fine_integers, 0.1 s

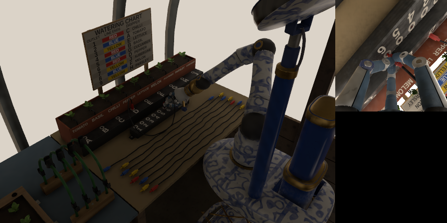R 585 -53 61, 65 35 -68, 63 25 74, 1, tips 0 0 142, 12 4 146, -10 7 146. Base. Camera -322 887 1037, 55 -57 -62, -73 -68 -1
58520,-5302,6150,14062,21514,9965,76,0,-27,14236,1220,438,14567,-993,657,14567,0,0,0

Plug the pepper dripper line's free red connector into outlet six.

58530,-5329,5705,14079,21535,9916,272,0,768,13746,-880,-462,13267,858,-487,13263,23,6,2
